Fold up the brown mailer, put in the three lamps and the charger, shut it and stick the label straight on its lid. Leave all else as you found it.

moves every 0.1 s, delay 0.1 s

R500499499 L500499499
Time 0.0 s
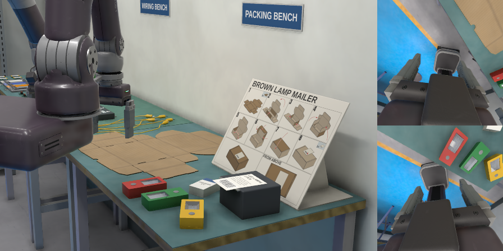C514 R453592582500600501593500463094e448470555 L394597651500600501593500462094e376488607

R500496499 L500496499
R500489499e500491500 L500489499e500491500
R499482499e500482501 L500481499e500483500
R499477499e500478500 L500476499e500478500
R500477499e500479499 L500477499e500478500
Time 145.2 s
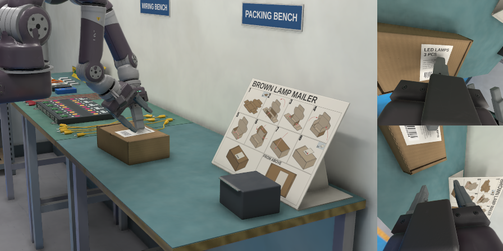C514 R472596640558571540559429539079e437486616 L463614679523591466550459424000e417502685

R535489465
R522493477499501499500 L498498499
R509496491 L496494498
L490494494
L484496491
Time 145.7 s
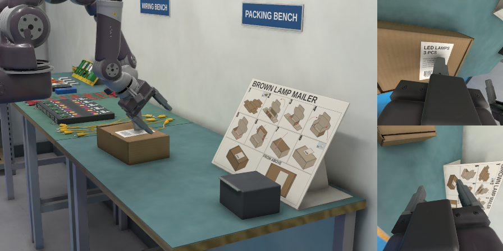C514 R482593630559571539559429539079e444483605 L461613678523591466550459424000e416500685

L484502491
L490506493
L495506496
L498503499
L498499499
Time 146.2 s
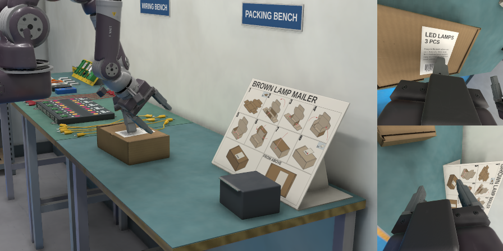C514 R482593630559571539559429539079e444483605 L457614675523591466550459424000e416500684

L496495498
Re499500500 L491493495e500490499
L486494492
L486500491
L488506492
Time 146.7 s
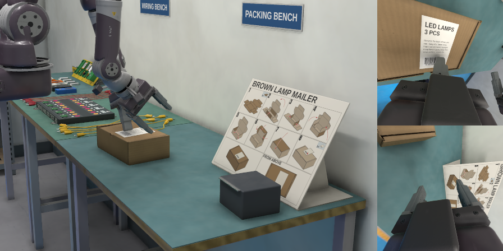C514 R482593630559571539559429539079e444483605 L452613672523591466550459424000e415496682

L493506495
L497504498
L499496500
L498487501500500500515
L496477507
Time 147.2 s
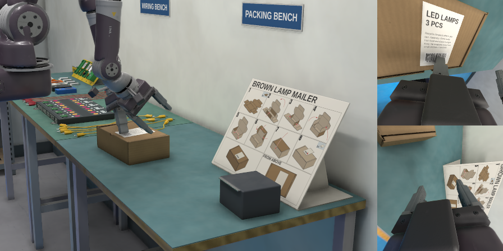C514 R482593630559571538559429539079e444483605 L451612671523591466550459424015e414495682

L492472514500500500533
L487472524
L484474532500500500535
L483475537
L483477535
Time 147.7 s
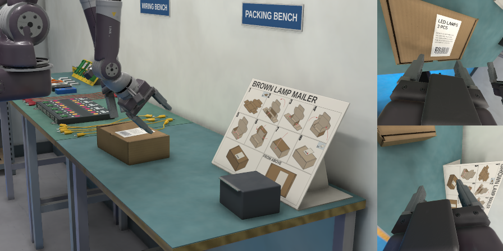C514 R482593630559571539559429539079e444483605 L444598684523591466550459424080e406483690

L488486522
hold
hold
hold
L499499500
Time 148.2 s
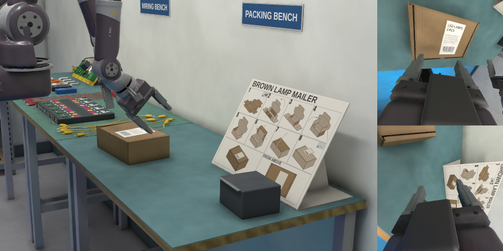C514 R482593630559571538559429539079e444483605 L442595690523591466551459424080e402481693

hold
R498499500
R497499500
hold
hold
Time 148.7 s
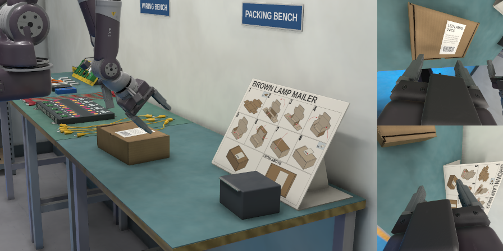C514 R481593630559571538559429539079e443483605 L441595690523591466551459424080e402481693

hold
hold
hold
hold
hold
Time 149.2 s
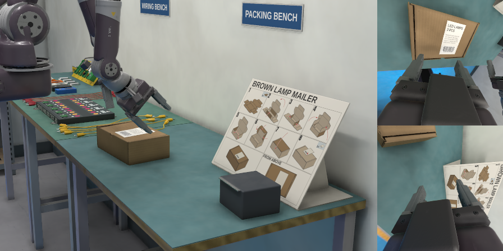C514 R481593630559571538559429539079e443483605 L441595690523591466551459424080e402481693

hold
hold
hold
hold
hold
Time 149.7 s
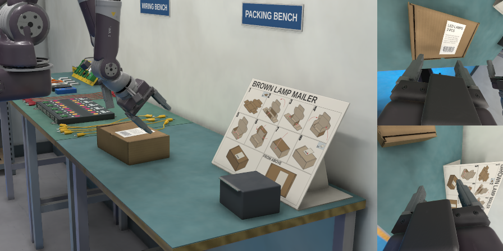C514 R481593630559571538559429539079e443483605 L441595690523591466551459424080e402481693

done
